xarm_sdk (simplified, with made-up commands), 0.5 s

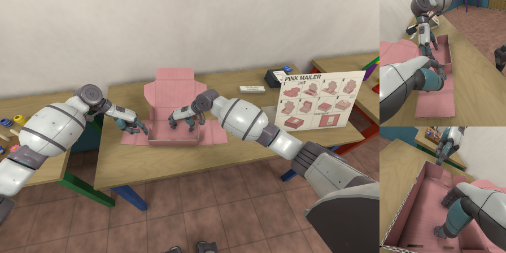R 626 -56 803, 1 0 -100, 42 91 0, 71, tips 21 13 153, 30 105 154, 6 103 154. L 597 206 853, -19 7 -98, -14 99 9, 0, tips 44 -96 117, 40 -135 150, 8 -50 80. Base. Head -9 54. Camera 105 -10 1533, 58 -10 -81, -16 -99 0
right.set_servo_cartesian([626.4, -56.3, 802.5, 179.9, 0.3, 155.4])
right.set_gripper_position(506)
right.move_thumb(21.4, 13.0, 153.0)
right.move_index(29.9, 105.2, 154.4)
right.move_middle(5.9, 103.2, 153.8)
left.set_servo_cartesian([597.1, 206.3, 852.9, 174.5, -10.2, -171.1])
left.set_gripper_position(0)
left.move_thumb(44.2, -96.1, 117.4)
left.move_index(40.4, -134.7, 150.1)
left.move_middle(7.8, -49.9, 80.1)
base.move(0.0, 0.0, 0.0)
head.move(-9.3, 54.2)

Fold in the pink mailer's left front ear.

right.set_servo_cartesian([624.9, -59.3, 786.4, 180.0, 0.3, 155.4])
right.set_gripper_position(508)
right.move_thumb(21.6, 12.3, 153.3)
right.move_index(30.1, 103.7, 155.1)
right.move_middle(5.8, 103.0, 153.9)
left.set_servo_cartesian([570.0, 145.2, 837.1, 169.7, -14.6, -170.8])
left.move_thumb(44.2, -96.1, 117.3)
left.move_index(39.5, -136.9, 149.0)
base.move(-0.1, -0.1, 0.0)
